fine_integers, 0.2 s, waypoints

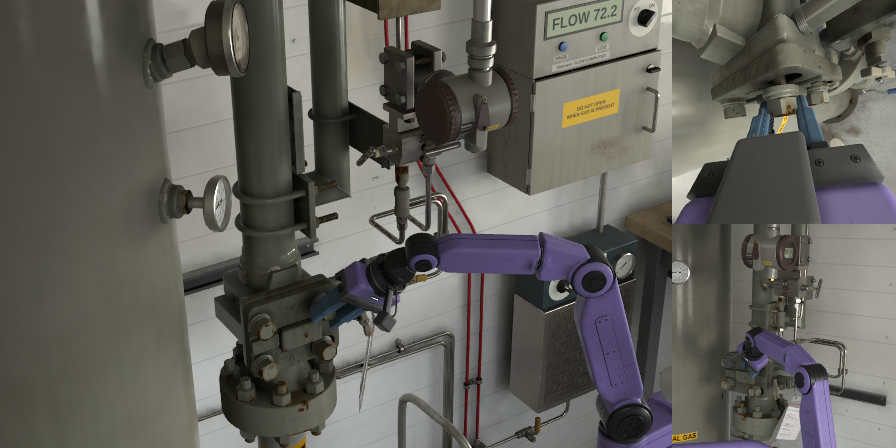R 581 196 1310, 75 -7 -66, -57 -57 -59, 31. Camera 150 1709 2285, 23 -86 -46, -97 -25 -3
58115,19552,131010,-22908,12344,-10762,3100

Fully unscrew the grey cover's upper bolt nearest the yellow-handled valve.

58375,19585,130045,-23637,12378,-10726,2175
